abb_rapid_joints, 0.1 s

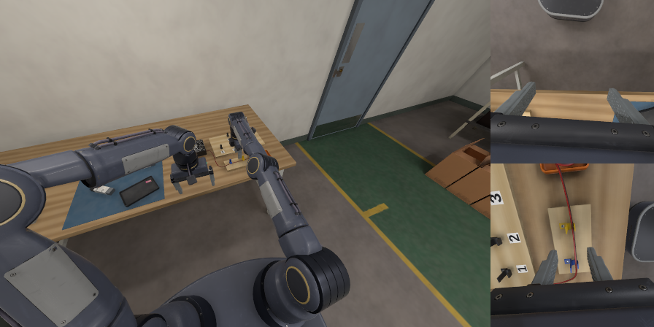R joints -1 87 16 2 -36 92 -92, 712 -192 91, 0 0 -100, -100 -6 0, 44. L joints -14 33 21 93 -30 70 47, 444 42 233, 0 0 -100, 0 100 0, 110. Torso joints 533. Camera 50 -24 746, 65 -21 -74, -30 -95 0
T_ROB_R: MoveAbsJ [-1.5,86.7,16.0,2.1,-36.1,91.7,-92.0], vmax, fine, tool0;
T_ROB_R: g_MoveTo 44.2;
T_ROB_L: MoveAbsJ [-14.0,33.3,20.9,93.0,-30.1,70.0,46.9], vmax, fine, tool0;
T_ROB_L: g_MoveTo 110.0;
Set_torso [532.6];

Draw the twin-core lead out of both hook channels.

T_ROB_R: MoveAbsJ [-0.2,84.5,15.1,8.3,-35.2,88.3,-90.4], vmax, fine, tool0;
T_ROB_R: g_MoveTo 26.2;
